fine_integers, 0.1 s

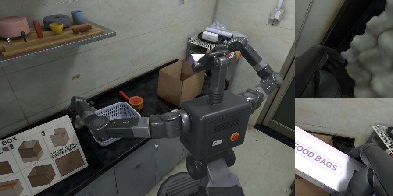R 519 -350 328, 18 32 -93, 98 -8 16, 69, tips 14 8 125, 20 92 127, 4 91 126, -12 90 122, -28 103 103. L 558 679 28, -20 30 -93, -91 -41 7, 76, tips 15 -1 124, 21 -93 126, 4 -93 125, -13 -92 122, -27 -92 108. Base. Camera -492 574 934, 74 -31 -60, -38 -92 2
51918,-35021,32750,-21609,-20562,-5417,6853,1428,786,12469,2033,9227,12724,388,9051,12573,-1247,9028,12187,-2814,10324,10287,55798,67859,2804,-24759,16158,5111,7646,1497,-120,12409,2062,-9265,12556,378,-9267,12516,-1268,-9242,12159,-2701,-9228,10806,0,0,0

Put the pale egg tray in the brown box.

51922,-35006,32740,-21606,-20560,-5424,5399,1459,3488,12165,1995,8667,12754,415,7329,12360,-1224,8563,12209,-2813,10346,10316,57152,65208,2752,-24691,16245,5119,7689,1495,-60,12487,2109,-9237,12559,369,-9318,12568,-1220,-9251,12159,-2743,-9391,10726,-5,6,0
